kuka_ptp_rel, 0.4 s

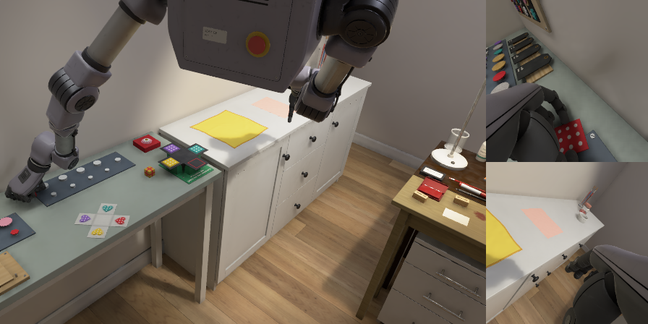R joints 28 -15 59 161 51 -170, 623 -13 195, 0 0 -100, 100 0 0, 96, tips 15 -12 123, 26 105 124, 5 106 125, -16 106 122, -40 102 103. L joints -30 32 43 17 -36 154, -66 679 0, 24 14 -96, 89 -44 16, 22, tips 15 -20 108, 23 -70 110, 5 -43 68, -11 -40 61, -27 -38 55. Torso joints 777. Base. Camera -777 -267 872, 80 25 -55, 36 -93 10

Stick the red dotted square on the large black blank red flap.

L: PTP_REL {A1 -4.29, A2 1.40, A3 6.55, A4 0.59, A5 -2.61, A6 2.53}
L: GRIP(6.9)
L: SET_thumb({thumb_x 0.3, thumb_y -0.2, thumb_z -0.4})
L: SET_middle({middle_x 0.0, middle_y -1.1, middle_z -3.3})
L: SET_ring({ring_x -0.1, ring_y -1.0, ring_z -2.2})
L: SET_little({little_x 0.0, little_y -1.0, little_z -1.7})
